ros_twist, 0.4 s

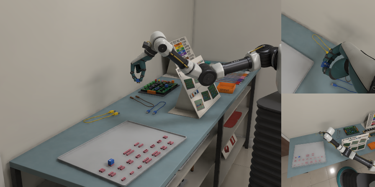R 583 -569 246, 13 14 -98, 33 -94 -9, 12, tips 15 33 124, 24 59 126, 7 60 126, -10 43 56, -22 41 51. Base. Camera 1691 690 722, -63 -71 -31, -75 67 0

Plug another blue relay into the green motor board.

twist: {linear: {x: -0.123, y: -0.170, z: 0.111}, angular: {x: 0.19, y: -0.11, z: 0.19}}
gripper: {position: 0.000}
thumb: {thumb_x: 0.000, thumb_y: 0.000, thumb_z: 0.000}
index: {index_x: 0.000, index_y: 0.000, index_z: 0.000}
middle: {middle_x: 0.000, middle_y: 0.000, middle_z: 0.000}
ring: {ring_x: 0.000, ring_y: 0.000, ring_z: 0.000}
little: {little_x: 0.000, little_y: 0.000, little_z: 0.000}
cmd_vel: {linear: {x: 0.000, y: 0.000}, angular: {z: 0.000}}
